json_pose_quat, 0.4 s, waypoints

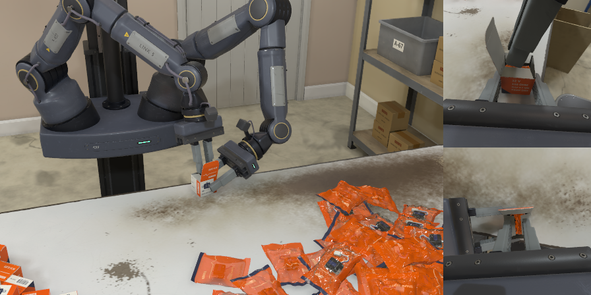R 471 177 71, 25 8 -96, 30 -95 0, 17. L 464 188 24, 27 -87 -40, -95 -30 0, 46. Camera 1595 -74 727, -86 22 -46, 25 97 0
{"right": {"position": [0.471, 0.177, 0.071], "rotation": [0.020, -0.979, -0.153, -0.133], "gripper": 0.017}, "left": {"position": [0.464, 0.188, 0.024], "rotation": [0.324, 0.675, -0.495, 0.441], "gripper": 0.046}}

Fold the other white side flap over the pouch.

{"right": {"rotation": [0.021, -0.979, -0.152, -0.134]}, "left": {"rotation": [0.323, 0.675, -0.496, 0.441], "gripper": 0.062}}
